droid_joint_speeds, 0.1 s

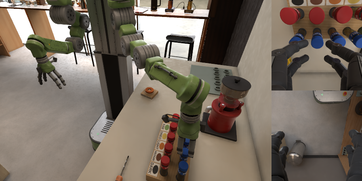R joints -1 -63 96 85 105 165 16, 339 -190 159, 0 0 -100, 0 100 0, 126, tips 18 -74 147, 18 74 147, -18 74 147, -18 -74 147. L joints 42 53 28 21 37 -120 -5, 540 632 178, 1 10 -100, -100 6 0, 34, tips 18 25 147, 18 -25 147, -18 -25 147, -18 25 147. Torso joints 709. Base. Camera 929 590 711, -74 -29 -61, -34 94 -3

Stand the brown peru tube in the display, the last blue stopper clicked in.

[0.00, 0.00, 0.00, 0.00, 0.00, 0.00, 0.00, 0.00, 0.000, 0.000, 0.000, 0.000, 0.000, 0.000, 0.000, 0.000, 0.000, 0.000, 0.000, 0.000, 0.00, 0.01, -0.01, 0.00, 0.00, 0.00, 0.00, 0.73, 0.000, 0.000, 0.000, 0.000, 0.000, 0.000, 0.000, 0.000, 0.000, 0.000, 0.000, 0.000, 0.000, 0.000, 0.000, 0.00]
